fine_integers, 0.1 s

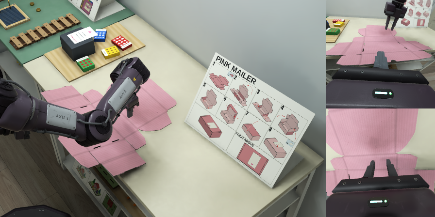R 537 -60 872, 8 11 -99, 0 -99 -11, 33. L 267 49 904, 92 -18 -34, -19 -98 1, 0. Base. Camera -63 -1048 2090, 43 54 -73, 78 -62 0
53707,-6037,87171,-30288,-2,-1163,3349,26733,4850,90446,24677,-2344,17308,0,0,0,0

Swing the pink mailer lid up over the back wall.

56071,-8936,88404,-28939,370,-2333,2621,31709,3628,89363,25159,-1276,17617,4000,-5,1,-2
